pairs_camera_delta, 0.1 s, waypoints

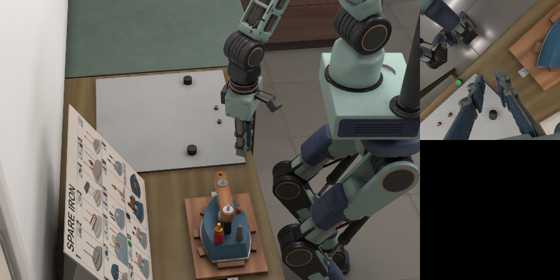R 82 10 1631, 3 72 70, -35 66 -66, 23. Base. Camera 1988, 1 -75 -66

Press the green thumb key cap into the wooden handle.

position x=+10 y=-23 z=+86 rotation rx=-5.8 ry=+4.0 rz=-11.0 | base forward=+0 left=+0 turn_left=+0.0
